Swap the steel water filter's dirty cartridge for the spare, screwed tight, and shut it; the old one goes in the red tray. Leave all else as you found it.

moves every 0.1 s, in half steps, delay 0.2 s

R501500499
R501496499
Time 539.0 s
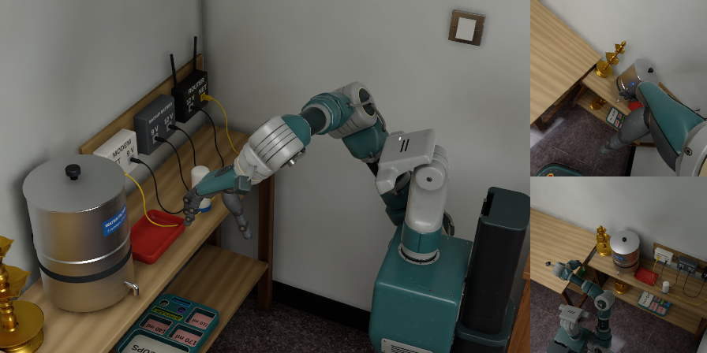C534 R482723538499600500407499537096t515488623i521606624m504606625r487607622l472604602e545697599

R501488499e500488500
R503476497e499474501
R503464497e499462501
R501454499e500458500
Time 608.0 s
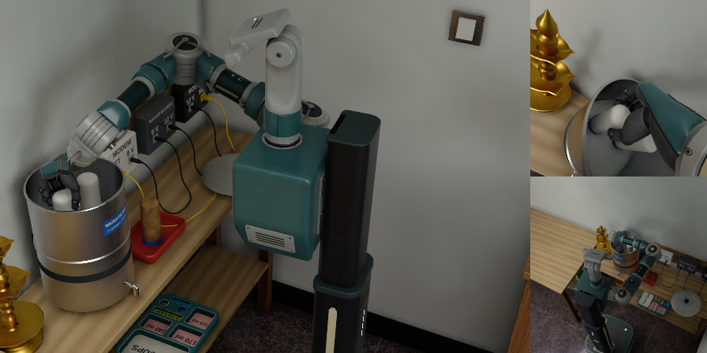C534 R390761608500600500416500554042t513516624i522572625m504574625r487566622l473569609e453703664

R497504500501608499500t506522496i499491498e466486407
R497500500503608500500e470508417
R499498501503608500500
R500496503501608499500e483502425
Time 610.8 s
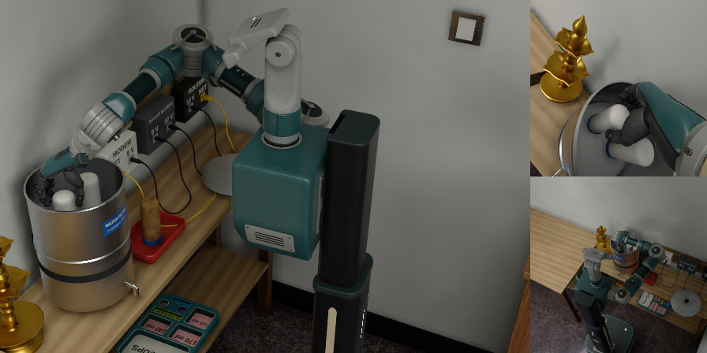C534 R392760608500600501401500489054t515512624i521581626m504581626r488582622l473583610e464702679

R500500500499420501500
R501500499497448500500
R500500497499478501500
R501500496500496500500
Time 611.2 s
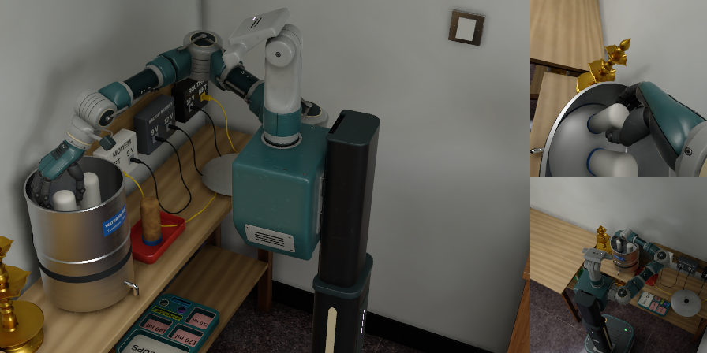C534 R392760608499600499421499439054t515512624i521581626m504581626r488582622l473583610e467709684

hold
R501500499
hold
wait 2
R501500499
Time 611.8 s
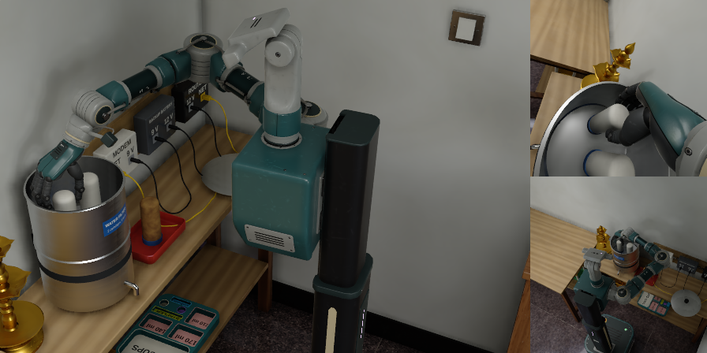C534 R391761608499600499422499438054t515512624i521581626m504581626r488582622l473583610e467709684

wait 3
R503500497501502499500t500505500i500495500m500495500r500495500l500496500
R503500497501504499500l500491500
R501500496500506500500t500505500i500495500m500495500r500495500l500497500
R501498496500508500500t500504500i500495500m500495500r500495500l500497500
R500498497501516501500t501512498i500494499m500497499r500494500l500497500
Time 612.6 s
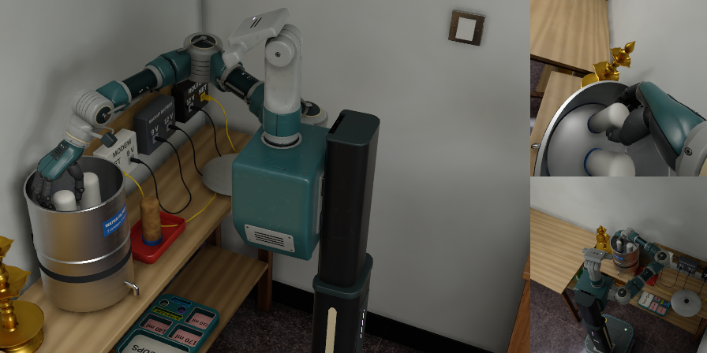C534 R392761608500600500421500439046t515516624i521577626m504577626r488578622l473577610e467709684

R500500497501528501500t502525494i499487497m500494498
R500500497500550500500t504536489i499482495m500492497e493486490
R499498496500570500500t503534490i499482496
R497498494500588500500t503535489i499479495m501489497r500498500l500497500
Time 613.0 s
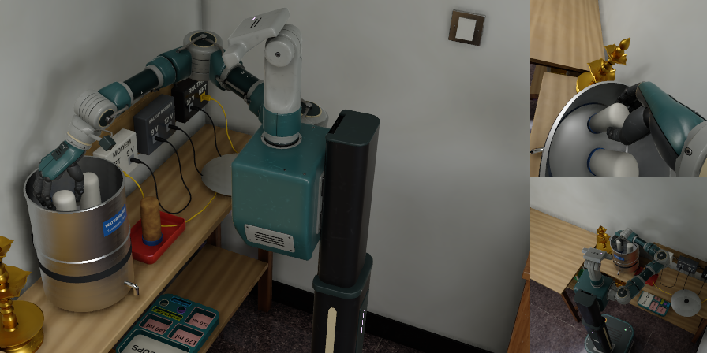C534 R392761608500600500412500452042t515518624i521576625m504575625r488572622l473574610e466706683

R496498496501598499500t503534490i499480496
R496498496501604499500t504531491i499482496m501490498r500498500
R494498497503608500500t504528493i499484497m500491498
R496500499503608500500t504524495i499487498m500493499
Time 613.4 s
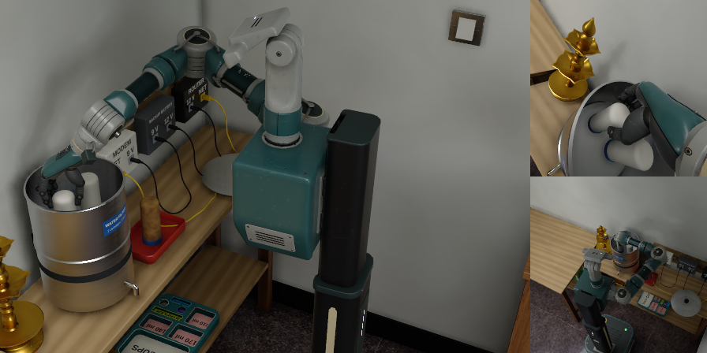C534 R392761608500600499401500514041t514518624i521575625m504575625r488570622l472572610e459701673

R496500499503608500500t504520496i499489498m500494499
R496500499501608499500t504517497i499491499m501496499
R497500500501608499500t504515498i500493499e464498410
R497500500501606499500t505514498i500494499m501497499
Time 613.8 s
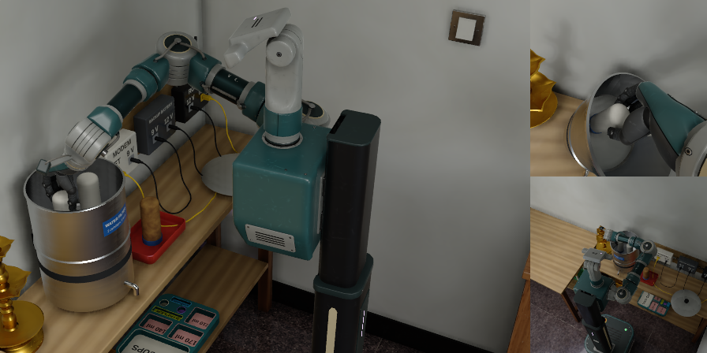C534 R391761609499600500439500579042t513517624i521574625m503574625r488569622l472571610e449700656

R497500500501606499500t506516498i500493499m500496499
R499502501501608499500t506518497i499492499e477522427
R499502501501608499500t507520496i499490498m500494499e485498420
R500500500501584499500e493486435
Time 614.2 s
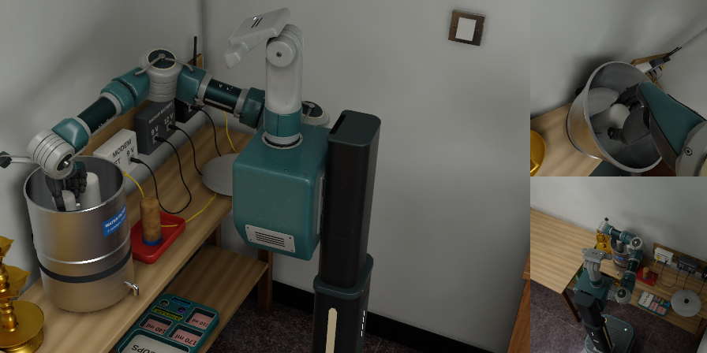C534 R391761609500600500511500599043t513517624i521575626m503575625r488569622l472571610e444703640

R500500500500544500500t507520496i500489498
Rt506521496i500487498m501492498
R499500501t506522495i500486497
hold
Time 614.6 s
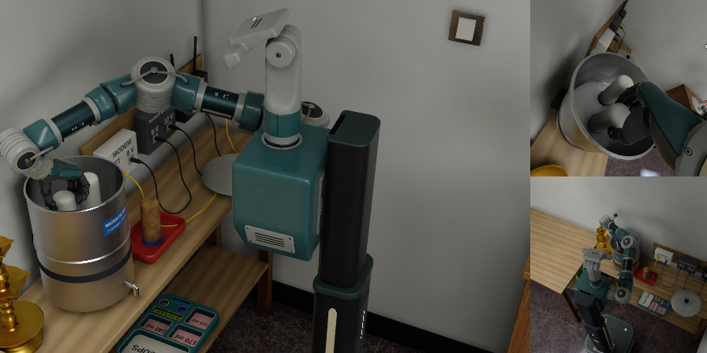C534 R391761609500600501556499583042t514519624i521576626m503576626r488569622l472571610e443701632

hold
R499500501500496500500t503511498i500493499m501496499
R499500501500492500500t499500500i500500501m500500501
R499500501499488499500t500499500i500501500m500501500r500501500l500501500
R500500500499480499500t500499500i500501500m500502500r500502500l500502500e501504513
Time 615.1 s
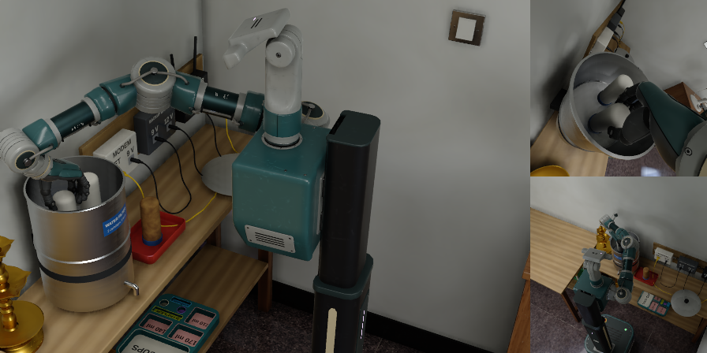C534 R391761609500600501554499584043t514518624i521576626m503576626r488569622l472571610e443701632

R501500499497446500500t501498500i500502499m500502499r500503500l500503500e501512538
R503500497499412501500t501498500i500503500m500502500r500504500l500504500e506522567
R503498497499396501500t501495500i500504500m500504500r500510500l500510500
R503498494499392501500m501503500r500510500l500509500e521488571
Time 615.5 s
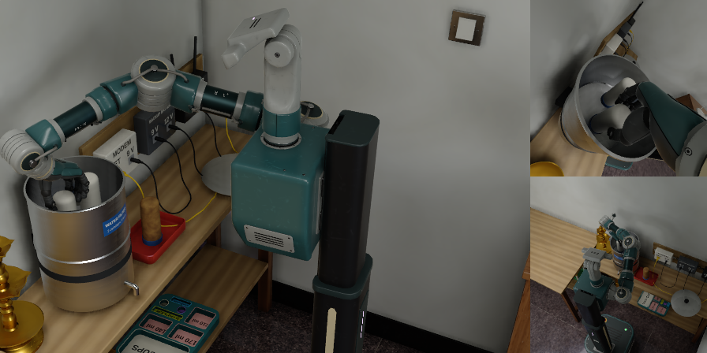C534 R390761609500600500529499596048t514516624i521578625m503579626r488571622l472574610e444702640

R503496494499392501500t501498500
R504498496500392500500m501500499
R503500497500392500500
R504500496499392501500
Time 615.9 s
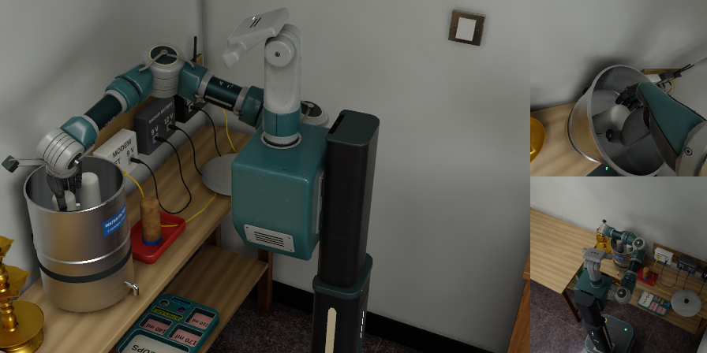C534 R390761608500600500453500588055t515512624i521581626m504582626r488582622l472583610e450699656

R506500497499392501500
R506500497499392501500
R504500499500396500500
R503500500500400500500
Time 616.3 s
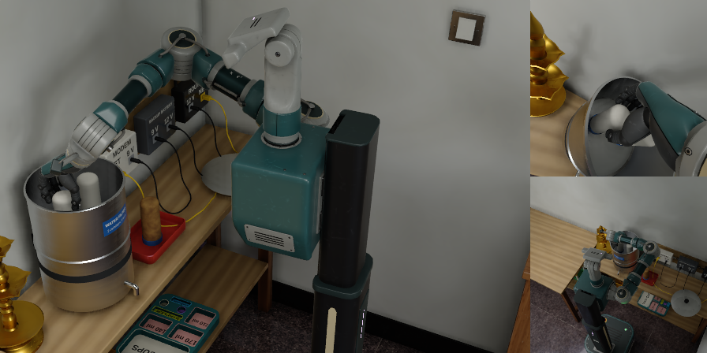C534 R391761608500600500404500529054t515512624i521581626m504582625r488582622l472583610e460700673

R501500499497408500500
R501500499497414500500
R500500500497426500500
R500500500499456501500
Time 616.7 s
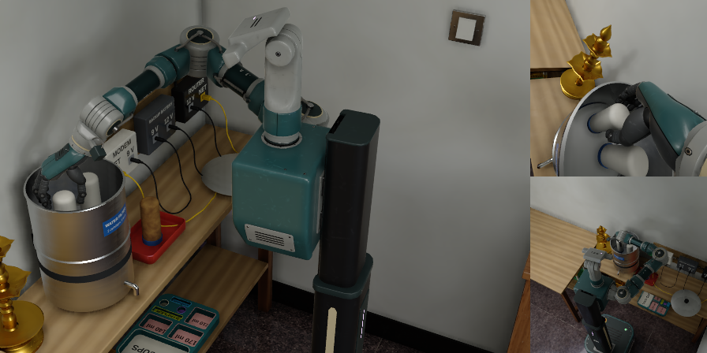C534 R392761608500600500408500460054t515512624i521581626m504582625r488582622l472583610e466706683

hold
hold
hold
R501500496501502499500t500505500i500496500m500496500r500496500l500498500
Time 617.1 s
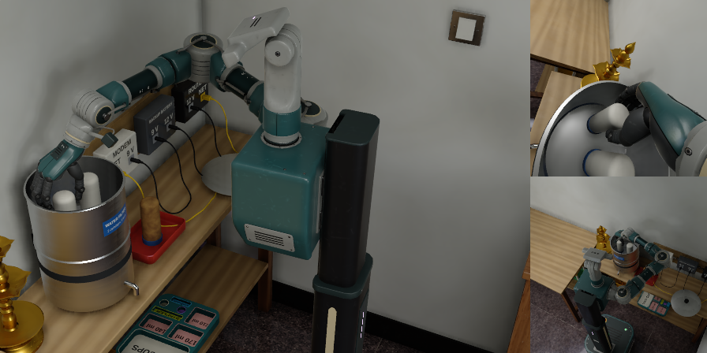C534 R392761608499600499422499437054t515512624i521581626m504582625r488582622l472583610e467709684

R501500496501504499500t500506500i500495500m500495500r500495500l500492500
R501500496500508500500i500495500r500495500l500497500
R501500499500510500500t500499500i500494500m500495500r500495500l500497499
R500500497500516500500m500495500r500495500l500497499
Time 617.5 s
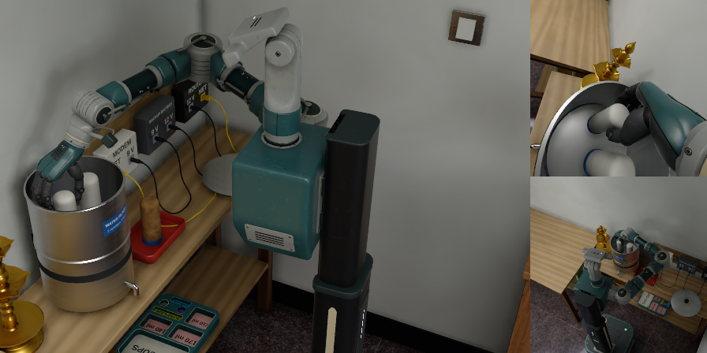C534 R392761608500600500421500439047t515515624i521578626m504578625r488578622l472578610e467709684

R500500497500526500500t501507499i500496499m500499500r500495500l500495500
R501500499501550499500t502523496i500491498m500498499e493486490
R501500499501572499500t503535491i499485496m500495498
R499500496500588500500t503535490i499481496m500491498
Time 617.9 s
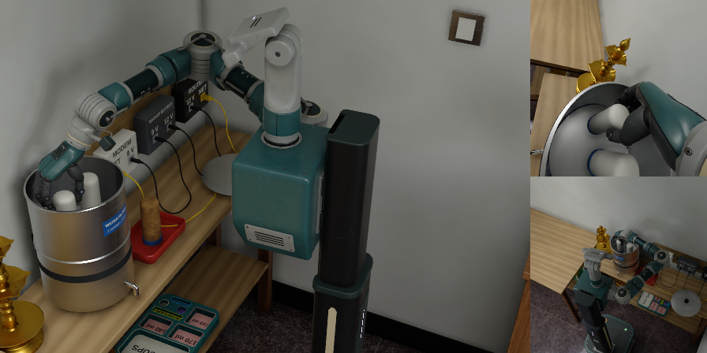C534 R391761608500600499412499452045t515515624i521575625m504575625r488572622l472574609e466707683

R496500496500598500500t503534489i499478495m500489497r500498500l500498500
R496498496501604499500
R494500497503608500500t504532490i499480495
R494500497503608500500t504529492i499482496m501491498
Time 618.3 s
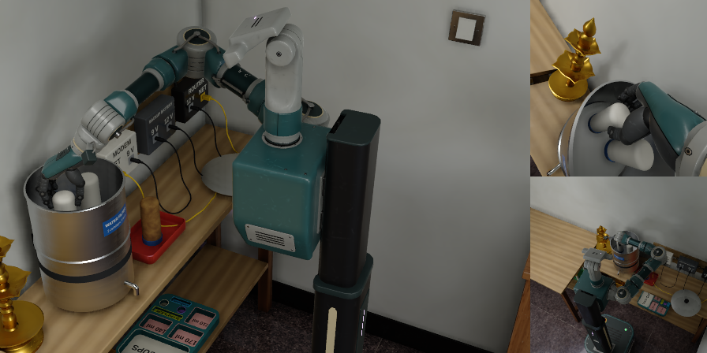C534 R392761608500600499401500514042t514519624i522575625m503575625r488570622l472572609e459701673

R496500499501608499500t504526494i499485497m501492499
R497500500501608499500t504524495i499487498m501493499
R497500500501606499500t504521496i499488498m501494499e465496412
R497500500501606499500t505518497i499490499m500495499
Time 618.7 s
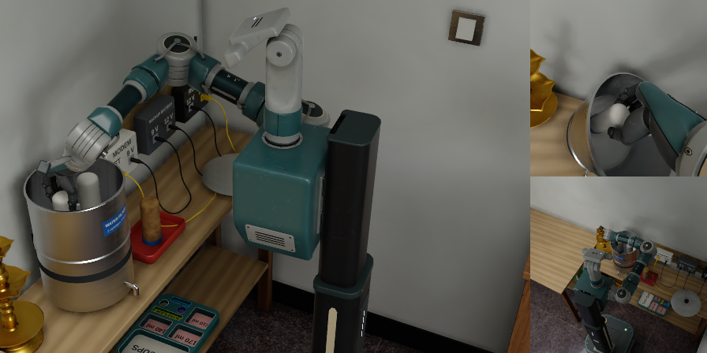C534 R391761608500600500439500579042t513518624i521575625m504575625r488569622l472572609e449701656

R499500501501608499500t505516498i499491499m500496499
R500502500501608499500i499492499e477524427
R500502500501608499500i500491498e489494422
R500500500500584500500t506517497e494484436
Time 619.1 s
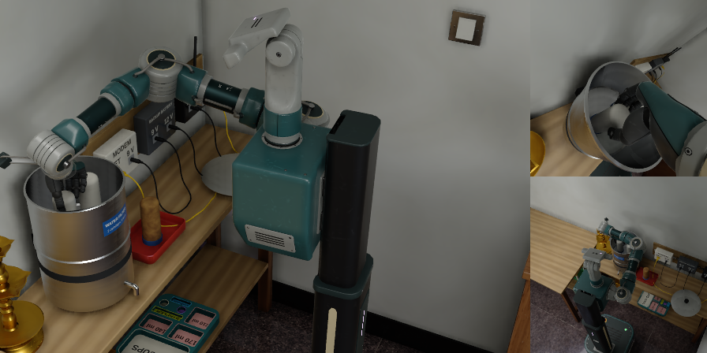C534 R391761609500600501501499600043t513517624i521575626m503575626r488569622l472572609e445702644

R499500499499544501500t506518497i500490498m501495499
R500500500t506519496i499488497m501493498
Rt506522495i499485497m501491498
R500500500499500499500t506524495i499485497
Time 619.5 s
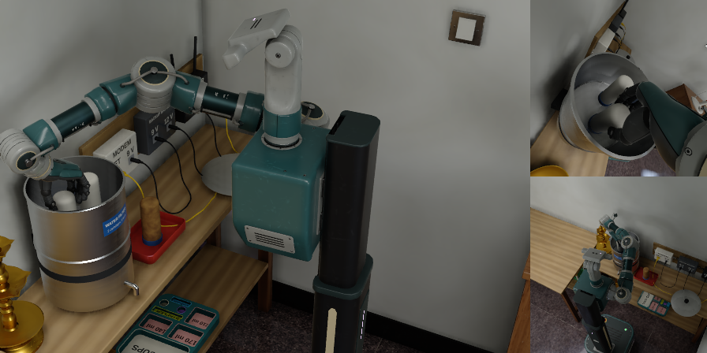C534 R391761609500600501556499583043t513518624i521576626m504576626r488569622l472572609e443701632

Rt505526494i499484497m501491498
hold
R499500501500498500500t503513498i500492499m500495499
R500500500499494499500t500499500i501500500m500499500
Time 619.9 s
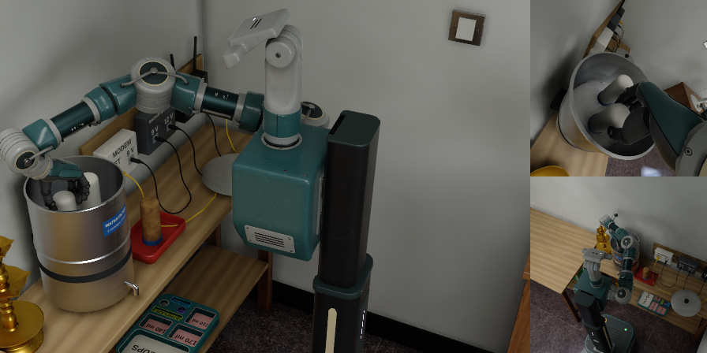C534 R391761609500600501556499583042t514519624i521576625m504576626r488569622l472572609e443701632

R500500500497490500500t500499500i500501500m500501500r500501500l500501500
R500502500497486500500t500498500i500501500m500502500r500502500l500502500e501504513
R501502499499464499500t500498500i500502500m500502500r500503500l500503500e501510524
R501502496500428500500t501498500i500503500m500503500r500504500l500504500e503520550
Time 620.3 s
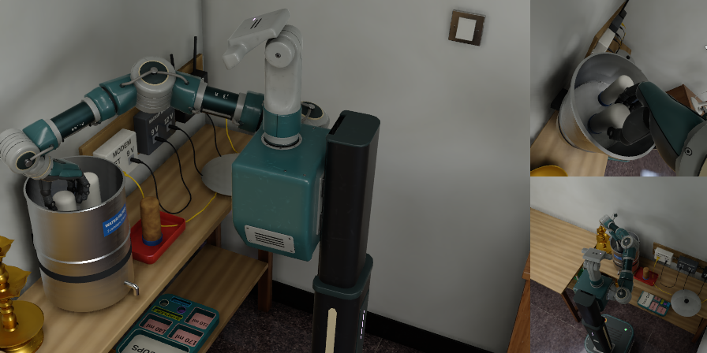C534 R391761609500600501552499586046t513516624i521577626m503577626r488570622l472572609e443701633

R501498496499402501500t501496500i500504500m501504500r500509500l500510500e509514567
R503496497499394501500m501503500r500509500l500509500
R503496497499392501500r500507500
R503498494499392501500
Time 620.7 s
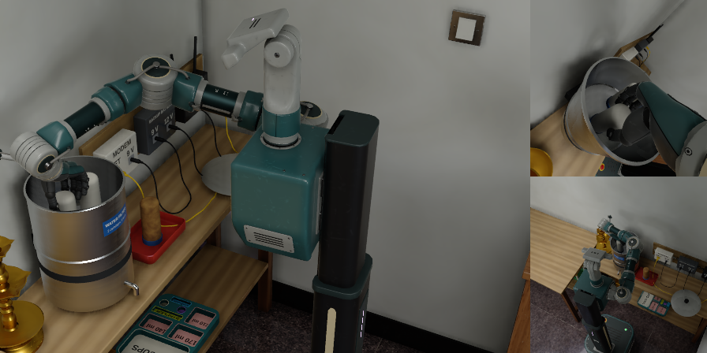C534 R390761609500600500500500600052t514513624i521580626m504581626r488577622l472580610e445702646

R504500496500392500500
R504500496500392500500
R506500497499392501500
R504498499499392501500
